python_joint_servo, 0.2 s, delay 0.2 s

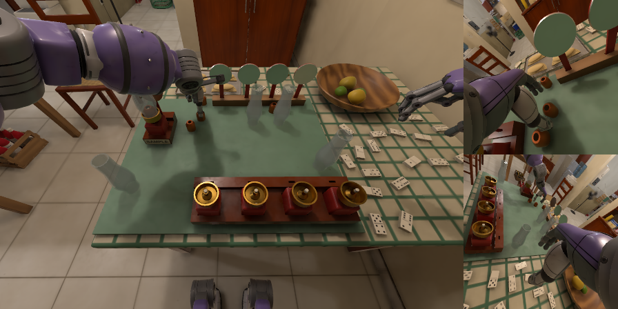R joints 121 91 -83 95 120 -74 -53, 435 -419 223, 0 1 -100, 58 81 0, 69, tips 15 4 124, 24 89 125, 6 89 125, -10 40 66. L joints 126 22 -121 76 60 -54 88, 669 120 69, 0 0 -100, -96 -26 0, 67, tips 15 -6 124, 24 -88 125, 6 -87 125, -10 -40 66. Torso joints 374. Base. Head 0 56. Camera 175 0 481, 57 0 -82, 0 -100 0
right.servo_j([2.111, 1.585, -1.448, 1.655, 2.093, -1.295, -0.918])
right.gripper.move(0.069)
right.move_thumb(0.015, 0.004, 0.124)
right.move_index(0.024, 0.089, 0.125)
right.move_middle(0.006, 0.089, 0.125)
right.move_ring(-0.010, 0.040, 0.066)
left.servo_j([2.192, 0.387, -2.108, 1.333, 1.049, -0.950, 1.533])
left.gripper.move(0.067)
left.move_thumb(0.015, -0.006, 0.124)
left.move_index(0.024, -0.088, 0.125)
left.move_middle(0.006, -0.087, 0.125)
left.move_ring(-0.010, -0.040, 0.066)
torso.move(0.374)
base.move(0.000, 0.000, 0.000)
head.move(-0.001, 0.970)

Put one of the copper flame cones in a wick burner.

right.move_middle(0.006, 0.090, 0.126)
left.servo_j([2.178, 0.382, -2.109, 1.325, 1.037, -0.946, 1.541])
left.gripper.move(0.058)
left.move_thumb(0.015, -0.013, 0.124)
left.move_index(0.024, -0.081, 0.125)
left.move_middle(0.006, -0.081, 0.125)
head.move(-0.002, 0.968)
